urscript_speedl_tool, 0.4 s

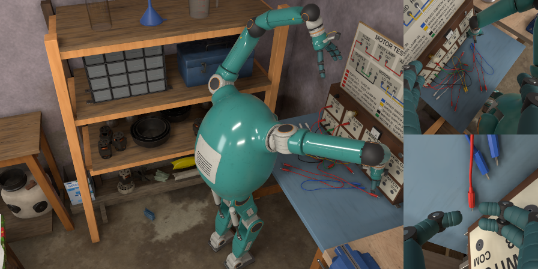R 824 1291 1089, 20 98 -6, 50 -4 86, 19, tips 0 -19 130, 12 18 131, -12 17 131. L 531 738 1275, 47 85 -24, -60 11 -79, 126, tips 0 75 145, 12 -74 147, -12 -74 147. Base. Camera 1350, 0 66 75, 100 0 0

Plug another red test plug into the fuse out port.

speedl(in_tool([-0.004, 0.010, 0.043, -0.01, 0.00, 0.02]), a=5) # right
rq_move(216) # right
set_thumb([0.000, 0.000, 0.000]) # right
set_index([0.000, 0.000, 0.000]) # right
set_middle([0.000, 0.000, 0.000]) # right
speedl(in_tool([0.000, 0.000, 0.000, 0.00, 0.00, 0.00]), a=5) # left
rq_move(0) # left
set_thumb([0.000, 0.000, 0.000]) # left
set_index([0.000, 0.000, 0.000]) # left
set_middle([0.000, 0.000, 0.000]) # left
set_base([0.000, 0.000, 0.000])
